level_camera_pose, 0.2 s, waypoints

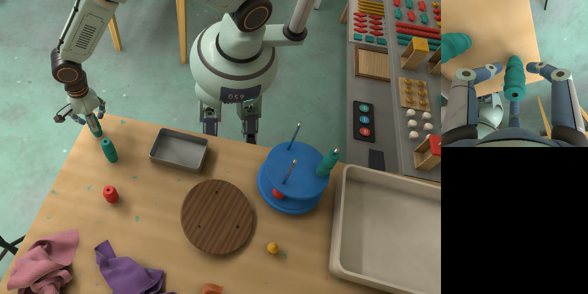R -365 891 627, 0 100 -1, -47 1 88, 48, tips 0 -32 146, 28 16 147, -28 16 146. Base. Camera 962, 5 85 52, 100 -6 0
R409723407500600499453501588048t500500500i500500500m500500500 B500500500

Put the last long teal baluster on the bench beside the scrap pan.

R409717407500600499453501588048
